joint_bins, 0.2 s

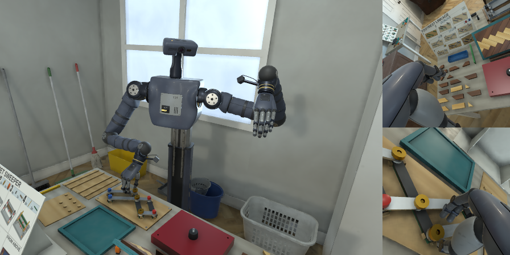R joints 13 30 -65 120 -12 -95 83, 366 -106 45, 0 -1 -100, 95 -31 0, 33, tips 9 21 124, 24 69 125, 6 69 125, -10 40 66, -21 39 59. L joints 8 78 34 116 83 -99 19, 409 454 470, 0 0 -100, -100 0 0, 96, tips 15 12 123, 21 -106 124, 4 -106 125, -13 -107 122, -28 -104 102. Torso joints 784. Base. Camera 1260 415 718, -92 -24 -30, -27 96 6

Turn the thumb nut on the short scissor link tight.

133 114 127 117 127 124 125 80 128 128 128 128 128 128 128 128 128 128 128 128 128 128 128 128 129 126 126 128 130 128 255 128 128 128 128 128 128 128 128 128 128 128 128 128 128 128 128 128 128 128
